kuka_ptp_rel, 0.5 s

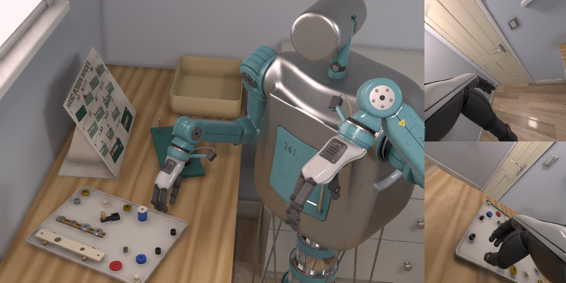R joints -22 14 19 136 32 -76 -15, 314 -311 75, 0 0 -100, 98 21 0, 24, tips 15 27 124, 24 66 125, 6 66 126. L joints 107 56 -52 116 84 -111 54, 426 267 504, 0 0 -100, -100 0 0, 96, tips 15 12 123, 21 -106 124, 4 -106 125. Torso joints 343. Base. Camera 1133 766 1188, -56 -62 -55, -76 65 5

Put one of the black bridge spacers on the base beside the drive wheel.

R: PTP_REL {A1 2.44, A2 0.93, A3 -9.09, A4 -4.91, A5 -5.82, A6 4.37, A7 3.22}
R: GRIP(24.3)
L: PTP_REL {A1 -0.06, A2 0.05, A3 0.00, A4 -0.01, A5 -0.02, A6 0.06, A7 -0.06}
